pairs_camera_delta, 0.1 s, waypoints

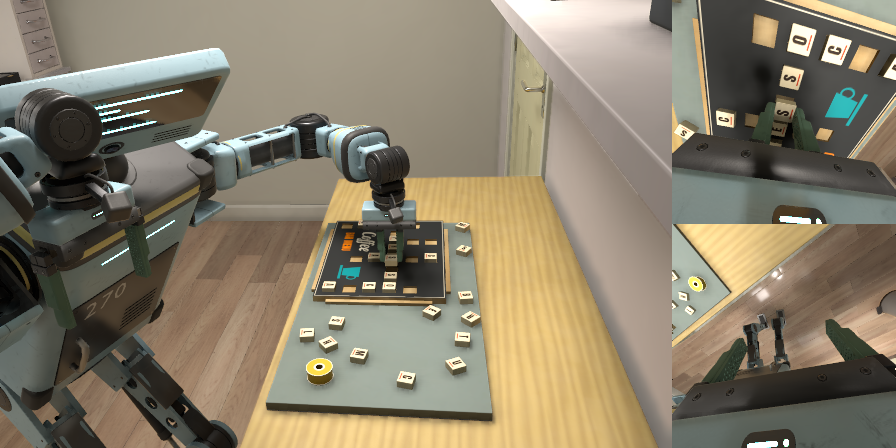R -279 81 727, 7 90 44, -47 42 -78, 110. L 120 68 1307, 8 90 42, -99 1 16, 26. Base. Camera 1505, -7 -90 -44

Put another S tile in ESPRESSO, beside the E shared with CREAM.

R: position x=+0 y=+0 z=+0 | L: position x=+1 y=+4 z=+3 rotation rx=+0.0 ry=+0.1 rz=+0.3 grip=-26 | base forward=+0 left=+0 turn_left=+0.1
